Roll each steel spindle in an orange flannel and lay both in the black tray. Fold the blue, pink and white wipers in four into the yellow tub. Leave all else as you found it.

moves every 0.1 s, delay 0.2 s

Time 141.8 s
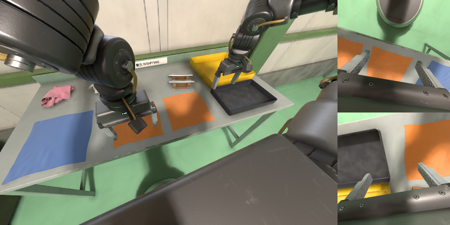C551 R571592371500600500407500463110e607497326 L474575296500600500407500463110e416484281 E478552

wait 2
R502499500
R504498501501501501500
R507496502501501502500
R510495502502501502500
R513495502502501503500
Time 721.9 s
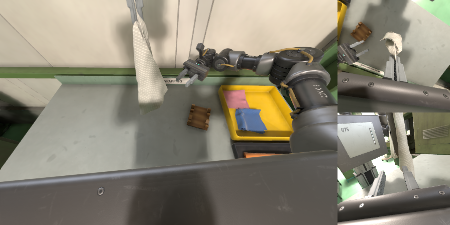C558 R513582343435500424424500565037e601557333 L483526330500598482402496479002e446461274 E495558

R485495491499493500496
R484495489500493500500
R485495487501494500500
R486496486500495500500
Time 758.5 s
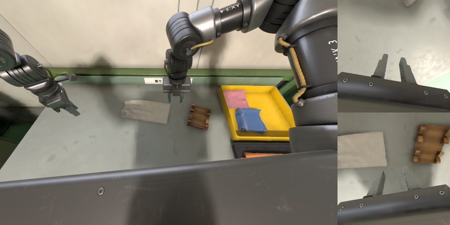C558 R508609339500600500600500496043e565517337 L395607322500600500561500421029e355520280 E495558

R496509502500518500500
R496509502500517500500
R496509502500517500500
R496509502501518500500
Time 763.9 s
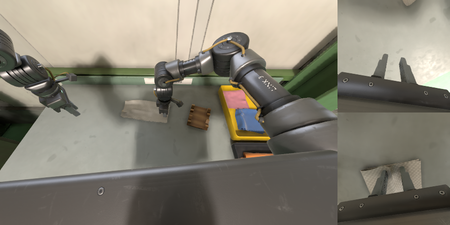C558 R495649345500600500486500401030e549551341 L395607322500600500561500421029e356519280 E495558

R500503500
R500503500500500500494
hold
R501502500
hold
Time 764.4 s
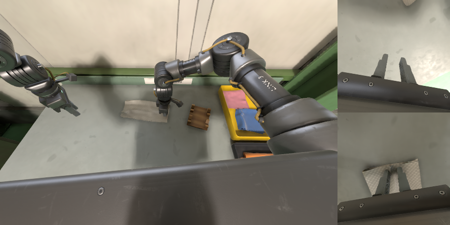C558 R494649345500600500486500401018e548551341 L395607322500600500561500421029e356519280 E495558

R501503501500500500493
hold
R500502500
hold
R500503500500500500496
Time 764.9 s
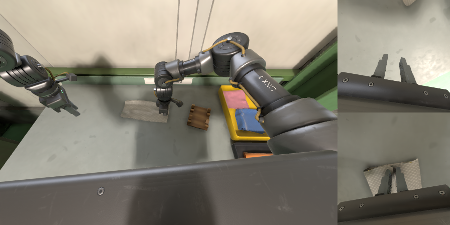C558 R495649345500600500486500401012e549551341 L395607322500600500561500421029e356519280 E495558

R501502500
hold
R501503500
R501503500500500500495
hold
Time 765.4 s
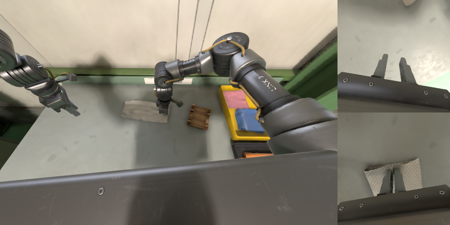C558 R495649345500600501486501401006e549551340 L395607322500600500561500421029e356519280 E495558

R500502499
hold
hold
R501503499
hold
hold
R500500500
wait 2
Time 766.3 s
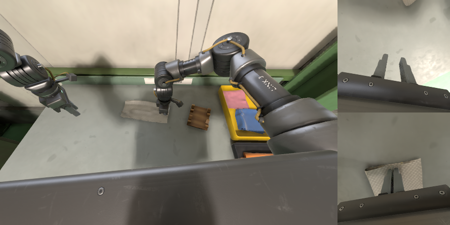C558 R495649345500600501486501401002e549551340 L395607322500600500561500421029e356519280 E495558

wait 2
R500502500500499500510
R500502499499499500516
R501502499
hold
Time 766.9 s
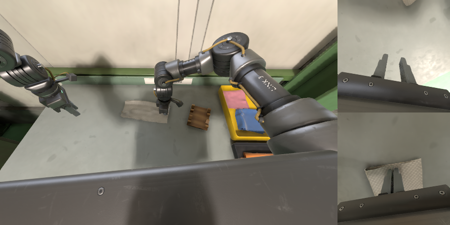C558 R495649345500600500487500401002e548551340 L395607322500600500561500421029e356519280 E495558

hold
R501502500500500500508
hold
R500502501500500500508
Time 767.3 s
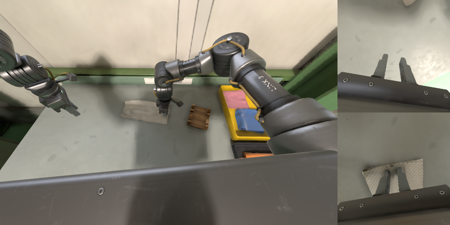C558 R495649345500600500487500401024e549551340 L395607322500600500561500421029e356519280 E495558

hold
R501502500500500500507
hold
R500502501
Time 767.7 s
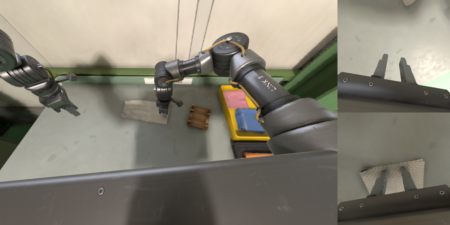C558 R495649345500600500487500401039e548551340 L395607322500600500561500421029e356519280 E495558

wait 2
R501496501500498500500
R501490501500495500505
R499487501500490500500
R498488501500485500506
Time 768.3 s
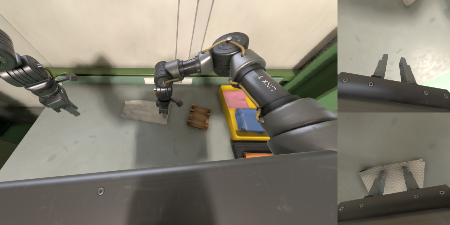C558 R495648345500600500488500401040e548551340 L395607322500600500561500421029e356519280 E495558

R497492501500482500500
R496497501500481500500
R496500500500481500500
R497500500500482500500
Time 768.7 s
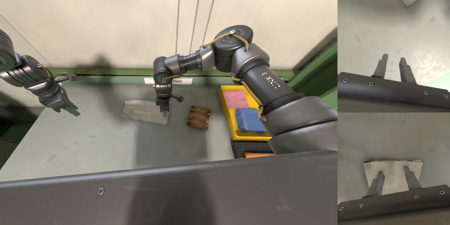C558 R494644345500600500508500400046e548547340 L395607322500600500561500421029e356519280 E495558

R497499500500482500500
R497499501500481500504e494491499
R497500500500481500500
R497500500500482500505
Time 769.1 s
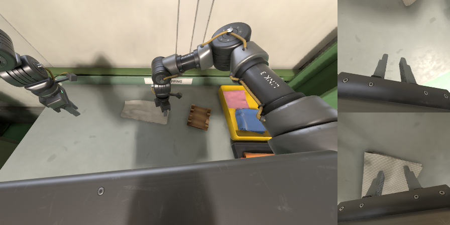C558 R492643345500600500534499406046e546545340 L395607322500600500561500421029e356519280 E495558

R496500501500482500500
R496499501500482500500
R496499500500482500500
R497499500500482500500
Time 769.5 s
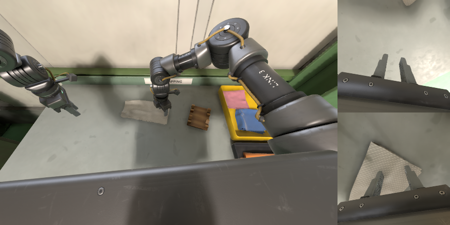C558 R491644346500600500558499419051e543543339 L395607322500600500561500421029e356519280 E495558

R497500500500481500500
R497500501500481501503
R496499501500482501500
R497499500500482500500
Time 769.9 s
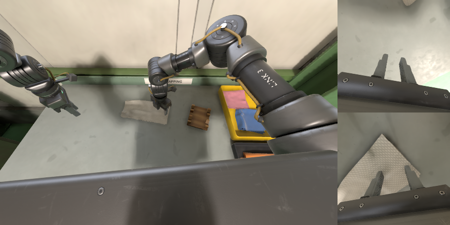C558 R489643346501600500578499437051e541541339 L395607322500600500561500421029e356519280 E495558

R497500500500482500500
R497502500500482500500
R498506500500483500500
R499511500501485500500e493501498
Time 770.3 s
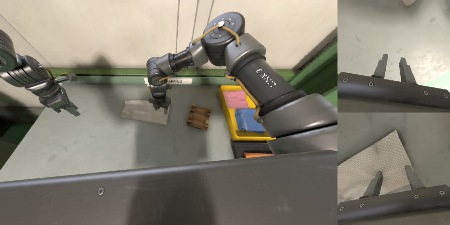C558 R488643346500600499592500460054e539539338 L395607322500600500561500421029e356519280 E495558

R500511500500488500500
R500508500500491500500
R500505500
hold
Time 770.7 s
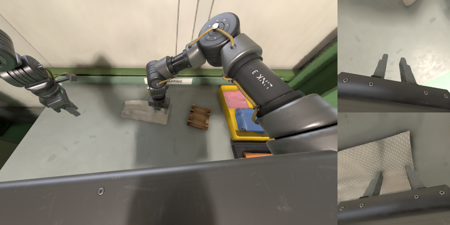C558 R487647346500600500598500481054e536540337 L395607322500600500561500421029e356519280 E495558

hold
hold
R500501499
R500502500
R500503500
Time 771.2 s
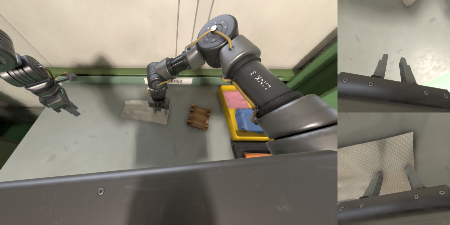C558 R487648346500600500599500485054e536541337 L395607322500600500561500421029e356519280 E495558

R500503500
R500503500
hold
hold
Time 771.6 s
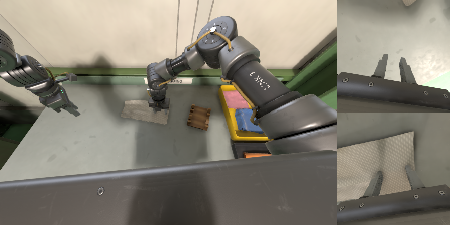C558 R487649346500600500599500485054e535541337 L395607322500600500561500421029e356519280 E495558

R500502500
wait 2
R501502500500500501496
R503502500
R504502499500500500490
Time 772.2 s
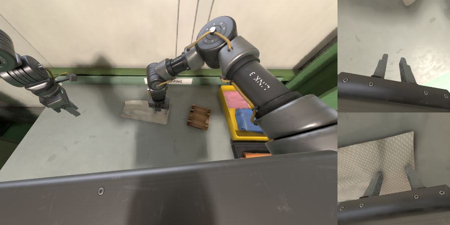C558 R487649346501600500599499485054e535541337 L395607322500600500561500421029e356519280 E495558

R504502499
R504502499500500501494
R504502500
R504502500500500500494
